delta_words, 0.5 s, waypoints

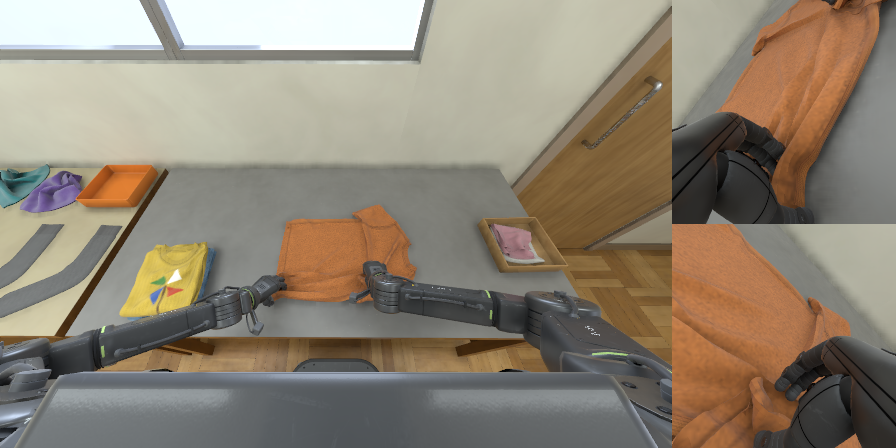R 101 678 268, 0 100 3, -7 -3 100, 37, tips 13 15 105, 18 64 106, 3 64 105, -11 64 102, -23 66 92. L -182 696 222, 4 100 6, -55 7 -83, 37, tips 12 -14 105, 18 -64 105, 3 -65 106, -11 -65 103, -23 -67 92. Base. Head 0 54. Camera 1491, 0 81 58, 100 0 0

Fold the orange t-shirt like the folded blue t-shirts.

R down 4 away 1 tipaway 0 close 33t502522495i500486497m500491498r500490500l500490500 L right 3 down 2 away 4 tipaway 0 close 22t502482497i500510499m500507499r500508499l500508500 B500500500
